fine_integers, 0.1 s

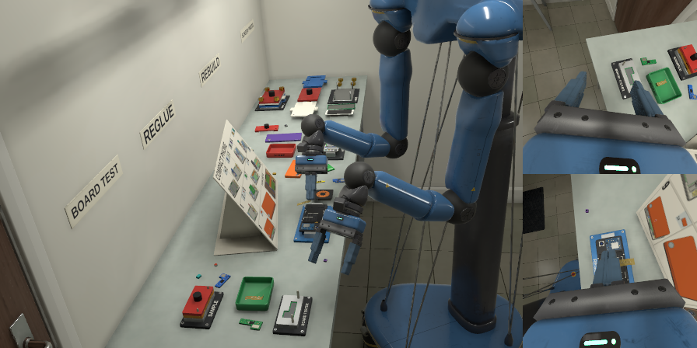R 436 -78 105, 32 56 -76, 87 -49 0, 1. L 533 296 141, 58 41 -71, 58 -82 0, 80. Base. Camera 899 1255 937, -21 -86 -46, -95 29 -12
43591,-7785,10502,-22975,-13405,-8518,63,53301,29589,14122,-25781,-8239,-10708,8013,0,0,0

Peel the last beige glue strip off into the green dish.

47117,-4129,11305,-22934,-13190,-8812,32,53343,29616,14078,-25788,-8240,-10701,8013,2,-4,2
